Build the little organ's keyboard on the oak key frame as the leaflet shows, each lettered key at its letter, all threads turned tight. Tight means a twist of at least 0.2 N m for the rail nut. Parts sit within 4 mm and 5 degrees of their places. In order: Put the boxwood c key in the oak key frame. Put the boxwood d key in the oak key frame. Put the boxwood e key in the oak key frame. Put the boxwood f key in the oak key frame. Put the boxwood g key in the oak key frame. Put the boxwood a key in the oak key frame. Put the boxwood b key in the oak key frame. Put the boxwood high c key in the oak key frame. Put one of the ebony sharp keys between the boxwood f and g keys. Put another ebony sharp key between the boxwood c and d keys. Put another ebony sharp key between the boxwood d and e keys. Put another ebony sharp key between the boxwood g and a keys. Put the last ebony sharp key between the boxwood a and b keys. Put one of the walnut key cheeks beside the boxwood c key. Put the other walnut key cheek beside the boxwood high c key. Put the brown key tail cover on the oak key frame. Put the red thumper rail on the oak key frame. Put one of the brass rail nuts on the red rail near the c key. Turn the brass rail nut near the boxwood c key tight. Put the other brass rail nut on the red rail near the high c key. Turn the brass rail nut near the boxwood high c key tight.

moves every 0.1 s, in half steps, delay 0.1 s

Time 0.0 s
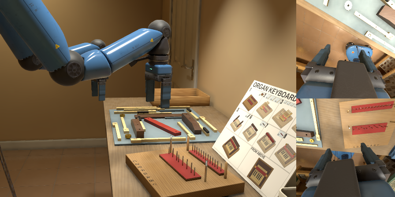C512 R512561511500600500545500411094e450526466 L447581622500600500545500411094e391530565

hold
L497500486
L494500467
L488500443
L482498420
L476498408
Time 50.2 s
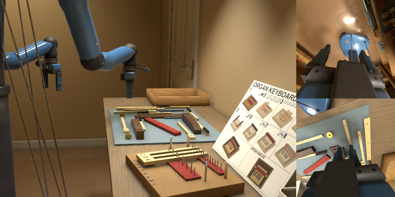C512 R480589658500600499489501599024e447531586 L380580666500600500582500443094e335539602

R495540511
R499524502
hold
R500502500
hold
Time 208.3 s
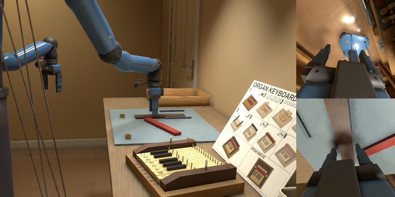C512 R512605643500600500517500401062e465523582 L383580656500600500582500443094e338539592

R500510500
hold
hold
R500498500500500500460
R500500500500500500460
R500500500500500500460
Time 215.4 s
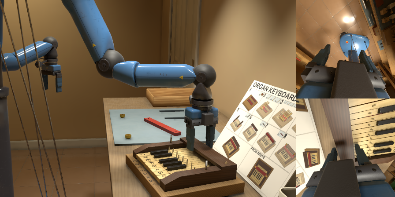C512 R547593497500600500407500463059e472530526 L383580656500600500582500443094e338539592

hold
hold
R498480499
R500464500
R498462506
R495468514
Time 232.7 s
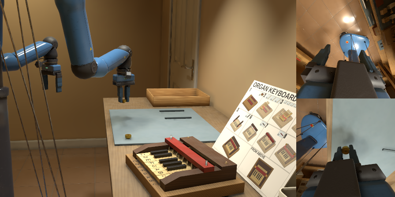C512 R477583630500600501586500551024e442537559 L383580656500600500582500443094e338539592

R543466391498490499500
R544486382497490501500
R544496382497490501500
R544500382498488499500
R544500382498486499500
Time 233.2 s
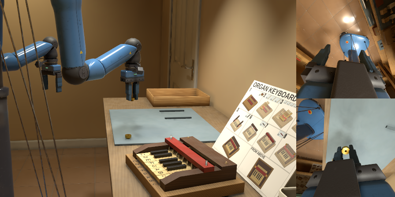C512 R488578603500600501582500558024e438540546 L383580656500600500582500443094e338539592

R544500382498486499500
R544502382498488499500
R544502382498488499500
R544502382497486501500
R546500384496486499500
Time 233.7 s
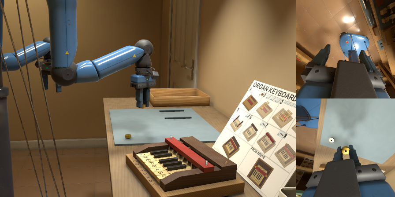C512 R500578570500600501574499568024e430540539 L383580656500600500582500443094e338539592

R546500384497488498500
R546500384498488499500
R546500381498488499500
R546500381497488501500
R544502382497490501500
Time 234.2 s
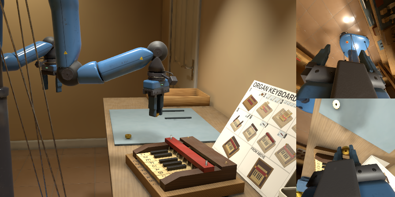C512 R513578539500600501565499576024e434540540 L383580656500600500582500443094e338539592

R544502387498492499500
R540504396498492499500
R531506417497494501500
R522510440497496501500
R513516467
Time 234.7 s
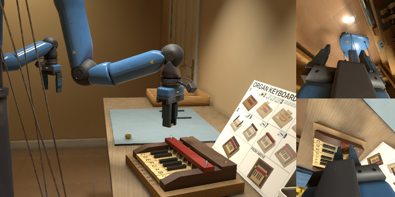C512 R524580511500600500559500581024e450538535 L383580656500600500582500443094e338539592

R504518491
R501514498
R500510500
hold
hold
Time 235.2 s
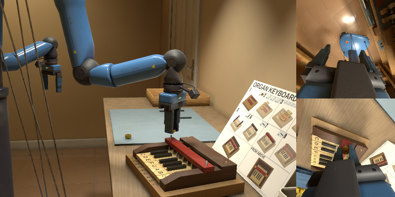C512 R525583509500600500559500581024e450538534 L383580656500600500582500443094e338539592

hold
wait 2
R499502502
R497504501
R497506501
R500506500
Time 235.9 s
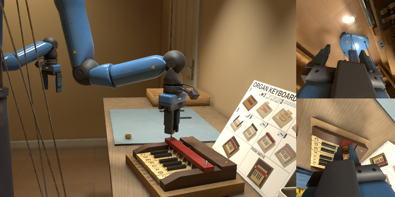C512 R524584509500600500559500581024e450538535 L383580656500600500582500443094e338539592

R500506500
R500506500
R499508502
R500508500
R500506500
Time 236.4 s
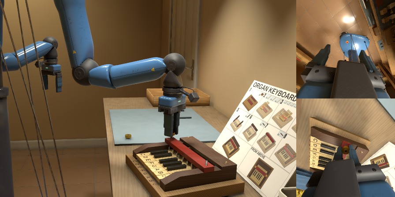C512 R524587509500600500559500581024e449538535 L383580656500600500582500443094e338539592

R500506500
R500506500
hold
hold
R498502499500548500500
R498502499501598498500
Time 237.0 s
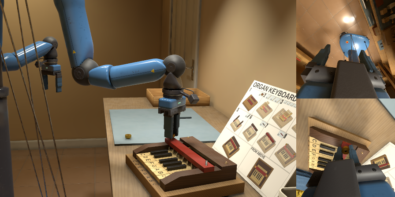C512 R524588509500600500563500578024e449538535 L383580656500600500582500443094e338539592

R500502500500614500500
R500502500500616500500
R500502500500614500500
R498502499500614500500
R500502500500616500500
